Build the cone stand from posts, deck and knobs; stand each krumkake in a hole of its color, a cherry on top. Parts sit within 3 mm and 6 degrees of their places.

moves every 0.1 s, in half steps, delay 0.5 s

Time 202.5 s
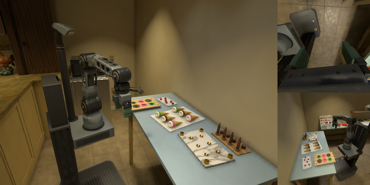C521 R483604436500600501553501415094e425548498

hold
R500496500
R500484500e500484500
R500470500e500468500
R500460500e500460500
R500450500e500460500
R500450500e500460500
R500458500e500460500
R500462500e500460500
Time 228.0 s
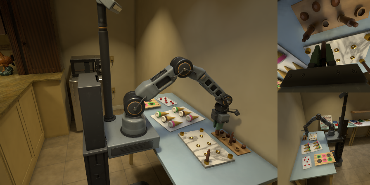C521 R624646465501600500519500402015e557547455

R399506515500492500500
R407510514500492502500
R429516511
R456518507500498500500
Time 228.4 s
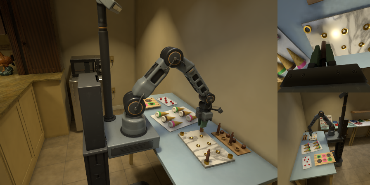C521 R600645468501600500526500403015e544534456

R479512503
hold
R500500500
hold
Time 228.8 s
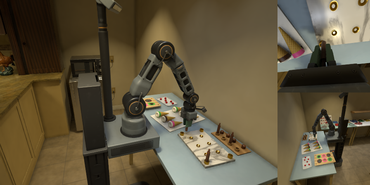C521 R579646471501600500531500405015e532527457

hold
R500502500502498502500
R502504500
R502508498500500500500
R500510500
R500510500
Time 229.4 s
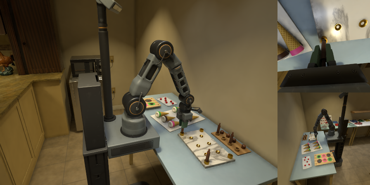C521 R574648471501600500532500405015e531526458

R500508500
R500508500
R500510500
R500510500
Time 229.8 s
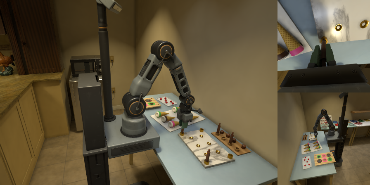C521 R575649471500600501533501405015e532527458

R500510500
R500510500
R500508500
R500504500
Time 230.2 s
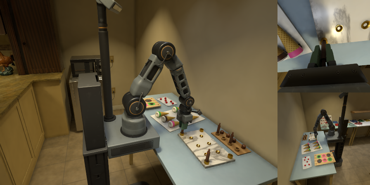C521 R575652471500600501533500405015e534528459

hold
hold
R500500500500500500512
hold
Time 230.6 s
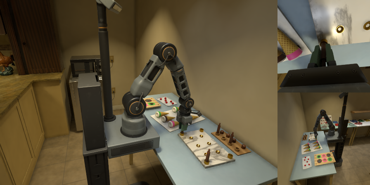C521 R575654471500600501533500405015e536529459

hold
hold
hold
hold
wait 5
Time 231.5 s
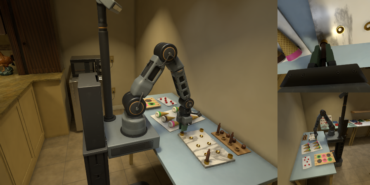C521 R575654471500600501533500405015e536529459

hold
R500476500
R500448500
R504428499
R516422500500502500507
R546432501500504500500
R574448503500506502500
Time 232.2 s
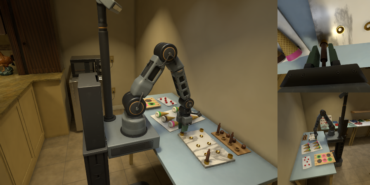C521 R575654471500600501533500405027e536529459

R594468504500508502500
R604484506500510500500
R606496506498510500500
R604504506498508500500
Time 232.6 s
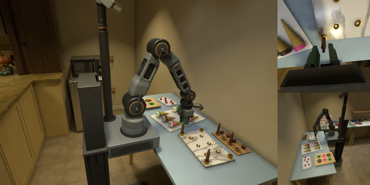C521 R576640471501600501532501405027e525524456

R605510504500508498500
R605514504500508498500
R598520505500508500500
R590526506500508500500
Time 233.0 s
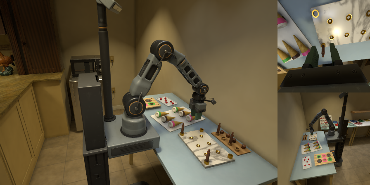C521 R596632473500600501526501404034e533527456

R568528504500506498500
R542526502500504498500
R518516501
hold
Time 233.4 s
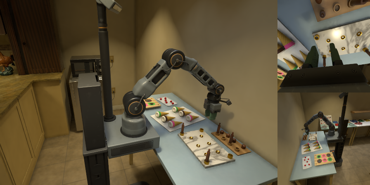C521 R619634474500600500520500402034e549539458

R500500500
hold
R500504500
R500522502
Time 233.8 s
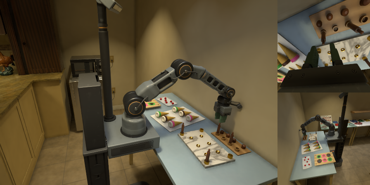C521 R634639475499600500516500401034e560552460

R502544502500500498500
R502558502
R500560500500500500491
R500548500
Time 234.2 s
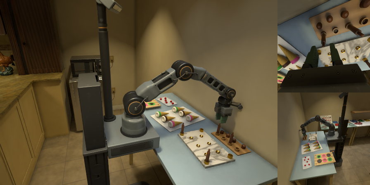C521 R635640475500600500515500401034e560552460

R502534500
R500518500
hold
hold
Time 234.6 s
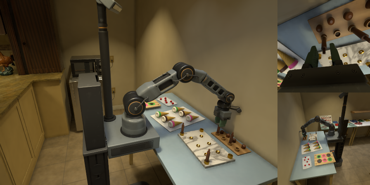C521 R635648475500600500515500401034e563556460

R500498500500500500475
hold
R500500500
hold
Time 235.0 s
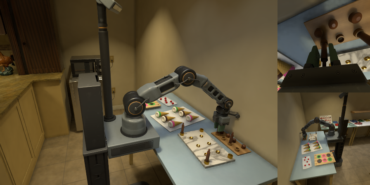C521 R635656475500600500515500401025e565560461

hold
hold
R500478500
R498456500
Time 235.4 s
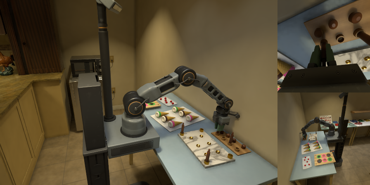C521 R635656475500600500515500401015e565560461

R490454502500498500500
R479464507500496500500
R453472513500490500500
R426480519500484500500
R413492523500482500500
R418504522500484502500
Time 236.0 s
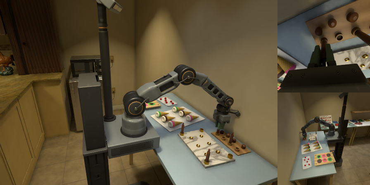C521 R635652475500600500515500401015e564558460

R441514517500488502500
R464520511500492500500
R483516503
hold
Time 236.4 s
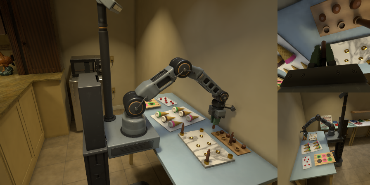C521 R625645478501600500523500403015e556547461

R500500500
hold
hold
hold
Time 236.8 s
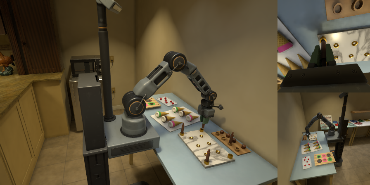C521 R611648481501600500532500405015e550541463

hold
R500504500
R500508500
R502508500
R502508500
R500510500
R500510500
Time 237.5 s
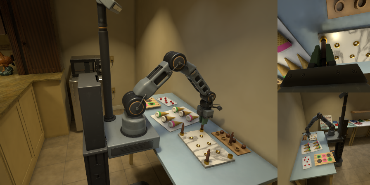C521 R611648482501600500532500405015e550541463

R500510500
R500510500
R500510500
R500510500
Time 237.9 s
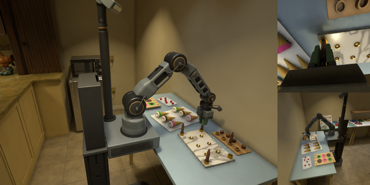C521 R611650482501600500532500405015e551542464

R500510500
R500508500
hold
hold
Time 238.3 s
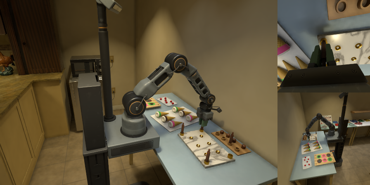C521 R611652482501600500532500405015e552543464

R500502500500500500512
hold
hold
hold
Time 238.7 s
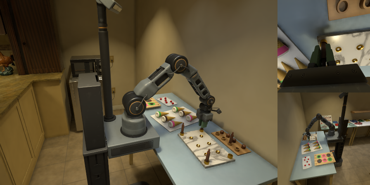C521 R611654482501600500532500405015e553544464

hold
hold
hold
hold
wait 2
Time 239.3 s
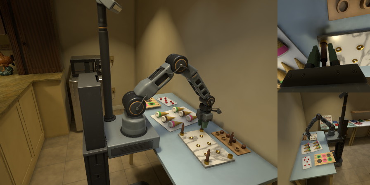C521 R611655482501600500532500405027e553544464

hold
R500478500
R500454500
R500436500
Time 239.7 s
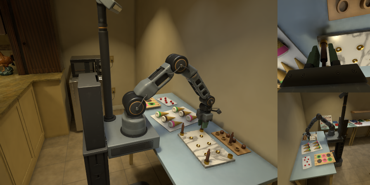C521 R611655482501600500532500405027e553544464

R500430498500500500507
R507442493500502502500
R515462484500504502500
R536478465500510500500
R553486447500516500500
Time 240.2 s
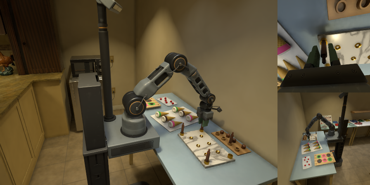C521 R611650482501600500532500405027e551542463

R562492437500520500500
R567496433500522500500
R569500432500522500500
R567504431500522500500
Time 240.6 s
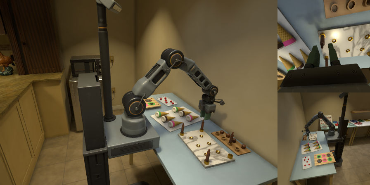C521 R612637480500600500531500405027e546537461

R562510437500520500500
R555514444500516500500
R541520460498512500500
R524522475498508500500
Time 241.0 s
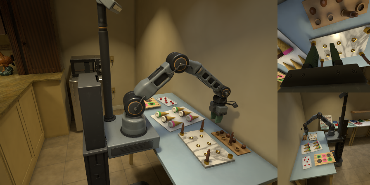C521 R626635467500600500517500401034e553542456

R511514492
hold
R500498500500500498500
hold
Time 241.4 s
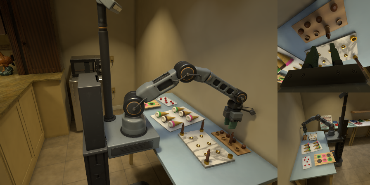C521 R640637453499600501502501400034e562553450

hold
R500522502
R502546502
R502560502
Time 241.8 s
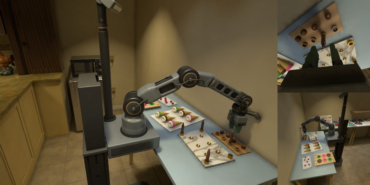C521 R643640450499600500498500400034e565558448

R502560500500500500491
R500548500
R500532500
R500516500
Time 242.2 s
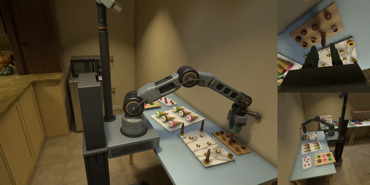C521 R643642450500600500498500400034e565558448

hold
hold
R500500500500500500475
hold
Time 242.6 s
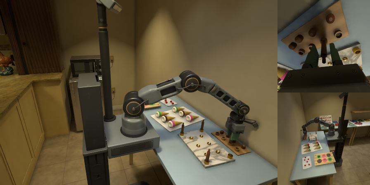C521 R643654450500600500498500400030e568564448

hold
hold
hold
hold
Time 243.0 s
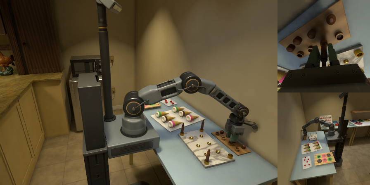C521 R643656450500600500498500400025e569565448

R498480500
R498460500
R497456493500502500500
R492464485500504500500
R481472463500506500500
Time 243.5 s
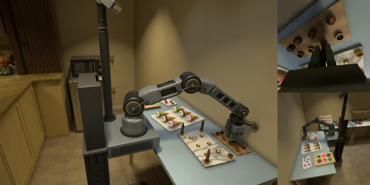C521 R643656450500600500498500400015e569566448

R469480441500510500500
R461488427500512502500
R458494421500514502500
R459500423500514500500
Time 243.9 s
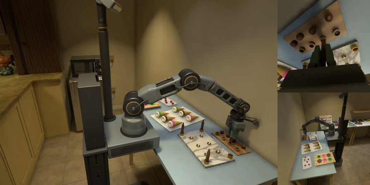C521 R643649449500600500497500400015e567562448

R464508430500512500500
R473516449500508500500
R484520471498506500500
R494512487
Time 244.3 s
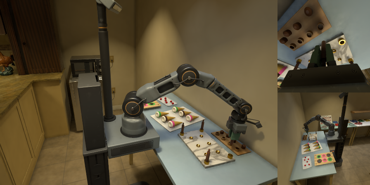C521 R636645436500600500489500401015e563554443

R498504498
hold
hold
hold
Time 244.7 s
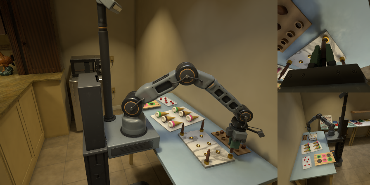C521 R629647422500600500481500402015e559550436

R500500500
R500502502
R500506502502500500500
R502508502
R502510500
R500510500
R500510500
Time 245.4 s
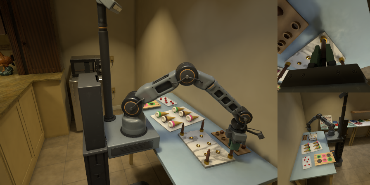C521 R628648422500600500480500402015e559550435

R500510500
R500510500
R500510500
R500510500
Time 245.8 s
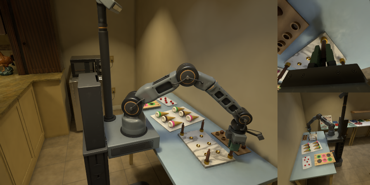C521 R628650422500600500480500402015e560551435

R500510500
R500510500
hold
hold
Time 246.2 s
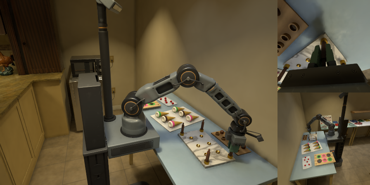C521 R628652422500600500480500402015e561553435

R500502500500500500512
hold
hold
hold
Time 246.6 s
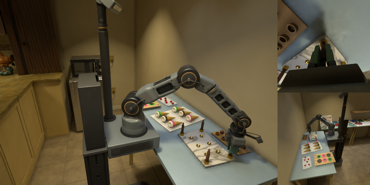C521 R628654422500600500480500402015e561554434

hold
hold
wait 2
R500476500
R498450502
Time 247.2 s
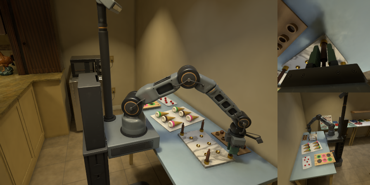C521 R628655422500600500480500402025e561554434

R495432505
R492428513498498498535
R476436537499496496500
R456450562499494496500
R446466577499492494500
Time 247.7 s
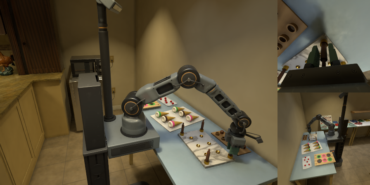C521 R628653422500600500480500402027e561553435

R443478582499492492500
R442486584499492492500
R440490586499492492500
R440494586499492492500
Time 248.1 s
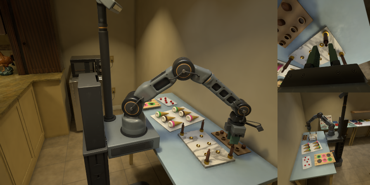C521 R626638426502600500482500402027e553543438

R442496586501490492500
R442498586501490492500
R442500586499492492500
R440502588499492492500
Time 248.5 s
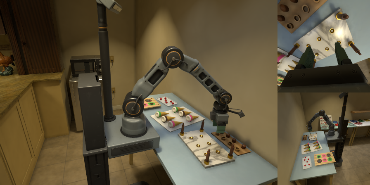C521 R613632444508600499488500401062e541531446

R440504588501492492500
R442504586501492492500
R442506586501492492500
R442508588501492492500
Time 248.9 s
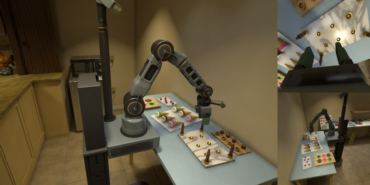C521 R600631463515599499495500400062e530525453

R442508588501492492500
R442508586501490492500
R440508586501490492500
R440510588503492492500
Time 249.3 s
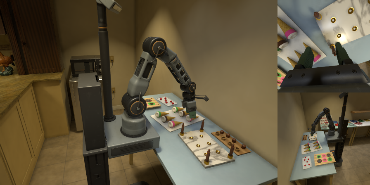C521 R586632482522598500501499400062e521522458

R442510590503492492500
R442512588501492492500
R442512588501492492500
R442514588503492492500
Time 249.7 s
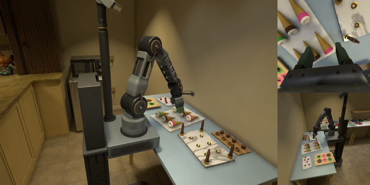C521 R573633501528596501508499400062e516522464

R442514588503492492500
R442514588501492492500
R442514588501490492500
R442516586503490492500
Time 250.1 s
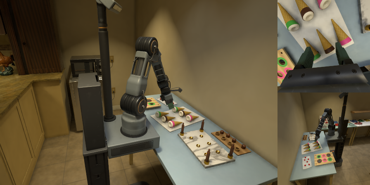C521 R559636520534594504514499401062e513523472

R440518586503492492500
R440518586503492492500
R442520586503492492500
R442522584503492492500
